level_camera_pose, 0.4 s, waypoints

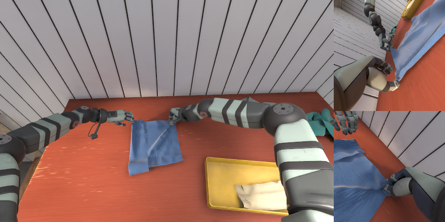R 25 651 469, -24 97 -7, -30 0 95, 0, tips 12 38 103, 19 43 106, 3 38 106, -11 38 102. L -189 637 454, 33 91 25, -91 38 -16, 30, tips 13 -18 104, 17 -60 105, 3 -61 105, -11 -61 102. Base. Head -3 50. Camera 1530, 0 77 64, 100 0 0
R506663367476597493470500595000t500500500i500500500m500500500r500500500 L453659364533591525409538484030t500500500i500500500m500500500r500500500 B500500500 E500500

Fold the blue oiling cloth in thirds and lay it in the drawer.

R506663367476597493470499595000t507534476i496476486m502488491 L450653362532591525411538476030
